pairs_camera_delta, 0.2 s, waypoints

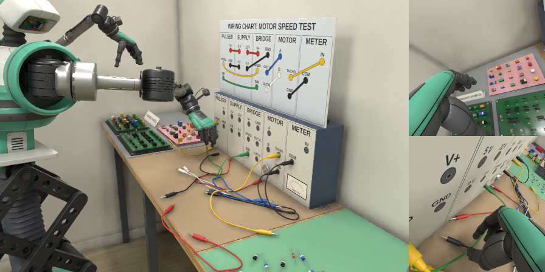R 20 28 1357, 11 90 42, 66 25 -71, 7, tips 15 31 124, 15 62 125, 6 44 75, -10 40 66, -22 39 59. L -319 -308 1466, 2 95 31, -70 23 -67, 96, tips 15 12 123, 21 -106 124, 4 -106 125, -13 -107 122, -28 -104 102. Base. Camera 510, -1 -95 -31

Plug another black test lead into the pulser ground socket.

R: position x=+1 y=+8 z=+1 rotation rx=-0.8 ry=-0.6 rz=-1.2 grip=-1 thumb thumb_x=+0 thumb_y=+0 thumb_z=+0 index index_x=+0 index_y=+1 index_z=+0 middle middle_x=+0 middle_y=+0 middle_z=+0 ring ring_x=+0 ring_y=+0 ring_z=-1 little little_x=+1 little_y=+0 little_z=-1 | L: position x=+0 y=+0 z=+0 | base forward=+0 left=+0 turn_left=+0.0
